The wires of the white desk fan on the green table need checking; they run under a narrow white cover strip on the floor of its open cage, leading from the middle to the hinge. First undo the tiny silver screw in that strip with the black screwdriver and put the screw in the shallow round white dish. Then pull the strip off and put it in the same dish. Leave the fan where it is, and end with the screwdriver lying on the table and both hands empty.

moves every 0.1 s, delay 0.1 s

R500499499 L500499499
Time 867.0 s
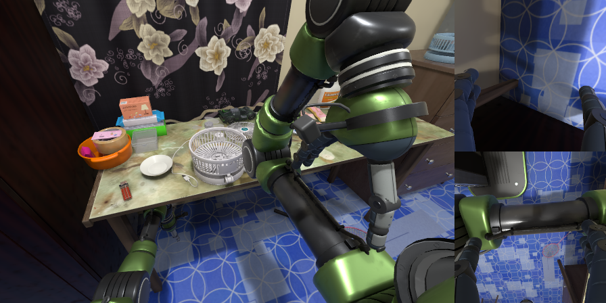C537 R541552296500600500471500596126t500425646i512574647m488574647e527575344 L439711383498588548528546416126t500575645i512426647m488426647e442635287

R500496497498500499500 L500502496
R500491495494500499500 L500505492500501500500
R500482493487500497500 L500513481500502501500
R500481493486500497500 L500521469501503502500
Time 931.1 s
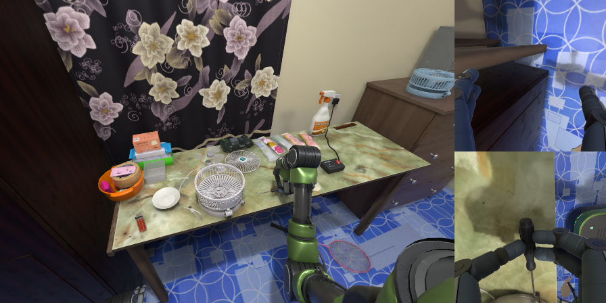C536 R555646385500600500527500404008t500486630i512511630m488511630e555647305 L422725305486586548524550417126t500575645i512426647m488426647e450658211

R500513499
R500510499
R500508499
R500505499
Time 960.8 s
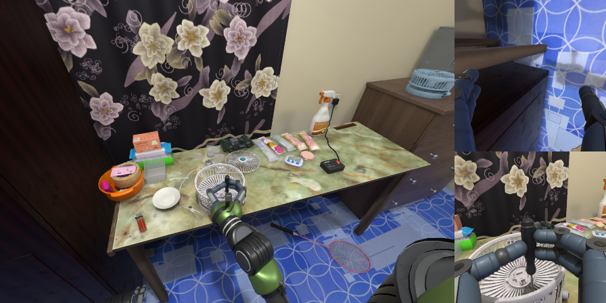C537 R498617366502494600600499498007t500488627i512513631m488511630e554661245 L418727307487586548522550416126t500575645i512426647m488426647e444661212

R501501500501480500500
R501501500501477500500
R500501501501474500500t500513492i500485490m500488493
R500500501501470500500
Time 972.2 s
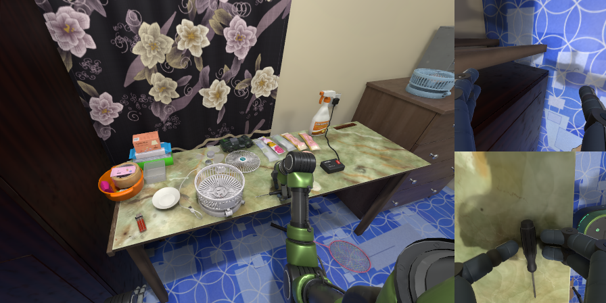C536 R555653388500600500526500403027t500477629i512521630m488521631e554649302 L422725305486586548524550417126t500575645i512426647m488426647e450658211

hold
hold
Rt500501500i500501500
hold
R499499499
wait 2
R499500500
R500501501
R500503501
R500504500
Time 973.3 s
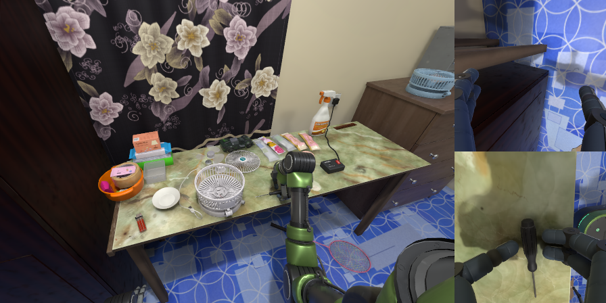C536 R554653388500600500526500403027t500478629i512522630m488522631e554649302 L422725305486586548524550417126t500575645i512426647m488426647e450658211

R500504499
hold
hold
Rt500503501i500496501m500496500
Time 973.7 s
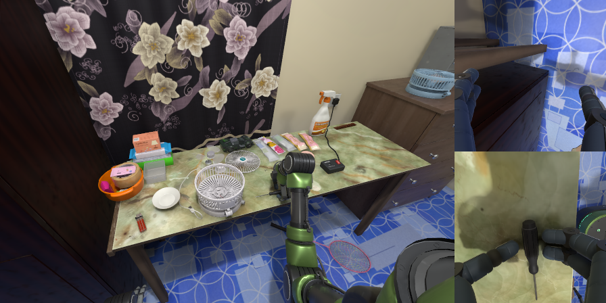C536 R555654389500600500526500403026t500478629i512522630m488522631e554649302 L422725305486586548524550417126t500575645i512426647m488426647e450658211

Rt500504501m500495500
Rt500504501i500495500m500495500
Rt500504501i500494500m500495500
Rt500504501i500494500m500495500
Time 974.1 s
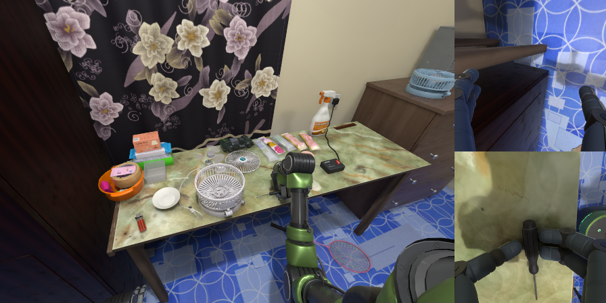C536 R555654389500600501526500403018t500482629i512518631m488517631e554649302 L422725305486586548524550417126t500575645i512426647m488426647e450658211

Rt500504501i500495500m500495500
Rt500500501i500499499m500499499
Rt500505497i500496497m500496497
Rt500510493i500492495m500493495
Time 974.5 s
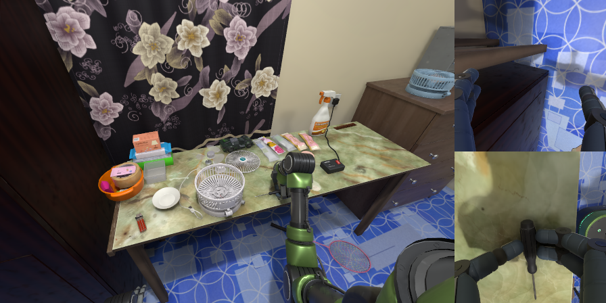C537 R554660385500600501524501403013t500484630i512514631m488514631e552655298 L420730304487586548522550416126t500575645i512426647m488426647e446664209

Rt500513491i500490494m500490495
hold
Rt500511494
Ri500491496
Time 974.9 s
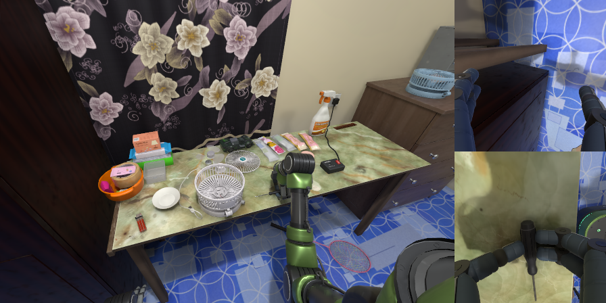C536 R555655388500600500526500403010t500486627i512513630m488513630e554649301 L422725305486586548524550417126t500575645i512426647m488426647e450658211

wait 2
R500498499
R500496499
R500494499
R500493500
R500491499
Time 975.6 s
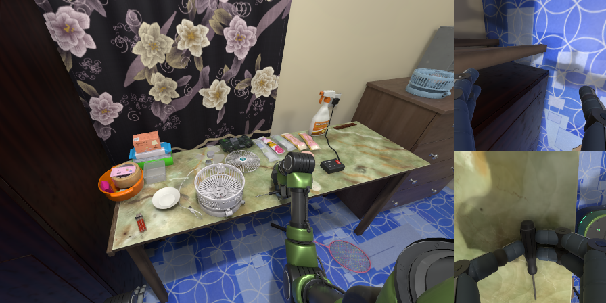C536 R555654388500600500526500403010t500486628i512513630m488513630e554649302 L422725305486587548524550417126t500575645i512426647m488426647e450658210

R500489499
R500485499
R500480500
R500475500
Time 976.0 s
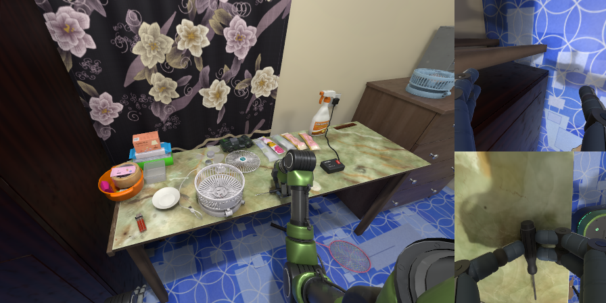C536 R555651388500600500526500403010t500486628i512513630m488513630e554648303 L422725305486586548524550417126t500575645i512426647m488426647e450658210

R500473499
R499476499
R499483499
hold
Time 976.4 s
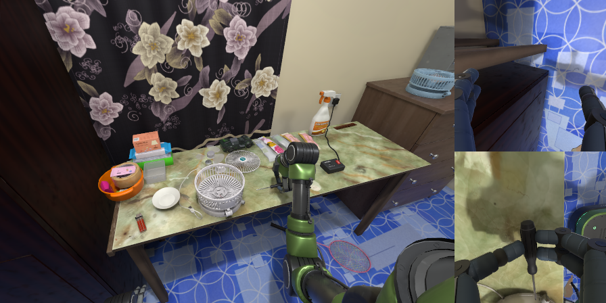C536 R555643388501600500526500403010t500486628i512513630m488513630e555645308 L422725305486586548524550417126t500575645i512426647m488426647e450658210

R500495499
hold
hold
hold
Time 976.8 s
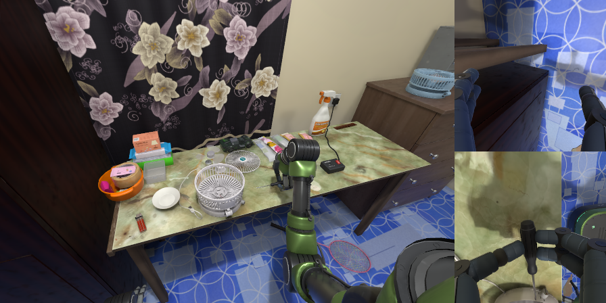C536 R554641388500600500526500403010t500486628i512513630m488513630e555644309 L422725305486586548524550417126t500575645i512426647m488426647e450658210

R502490500t500512493i500489494m500489494
R503479500499501499500t500513492i500488494
R506463501496503493500m500488494
R507449501494505486500t500514492
R505440500500507479500
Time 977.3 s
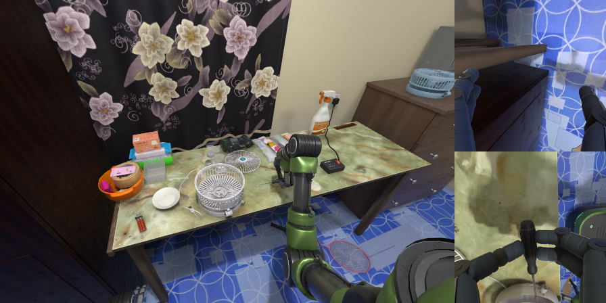C536 R556636389502600499525498403010t500486628i512513630m488513630e555642313 L422725305486586548524550417126t500575645i512426647m488426647e450658210

R500435497507508474500
R491435493512507470500
R480437489511506468500
R467444485506506467500
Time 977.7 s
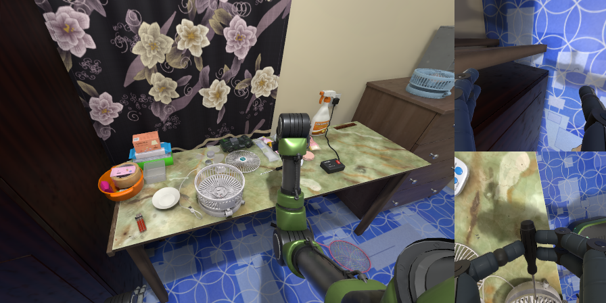C536 R557616389528596502516497401010t500486628i512513630m488513630e547634323 L422725305486586548524550417126t500575645i512426647m488426647e450658210

R457451482501507467500
R450459480496508467500
R446465479492509466500
R443470478489511466500
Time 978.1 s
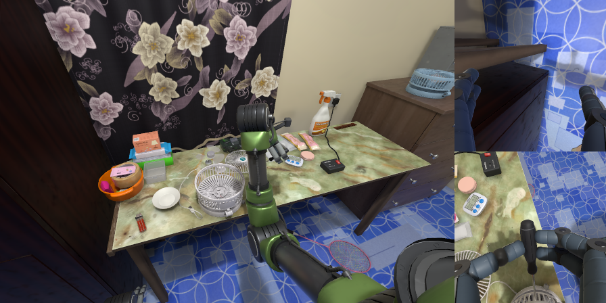C536 R546599384560580502509497400010t500486628i512513630m488513630e528628324 L422725305486587548524550417126t500575645i512426647m488426647e450658210

R441474478489512466500
R440479478490513467500
R439485477492513467500
R439493477495513467500
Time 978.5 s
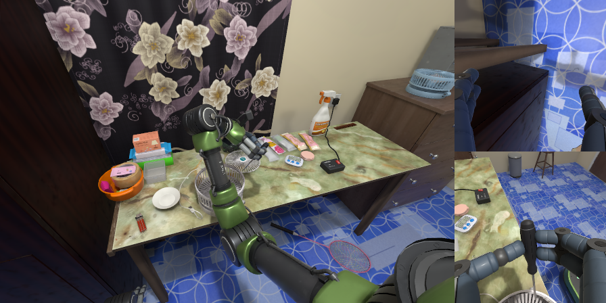C537 R528595375584551484491484402010t500486628i512513630m488513630e510628318 L421729304486586548523550417126t500575645i512426647m488426647e448662209

R440502477499511467500
R444515479504508467500
R451526480508504469500
R466540485507502478500
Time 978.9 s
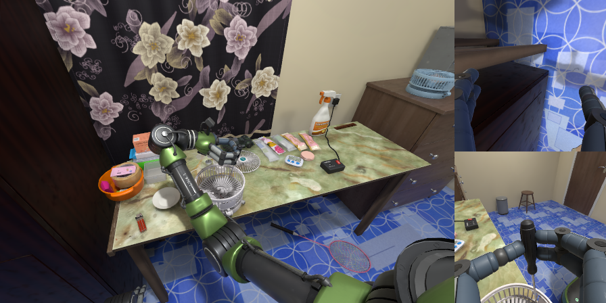C537 R508593367594517471473488404010t500486628i512513630m488513630e500627312 L421729304486586548523550417126t500575645i512426647m488426647e448662209

R482549489505501487500
R494550493
R499545495
R501533496500500500500
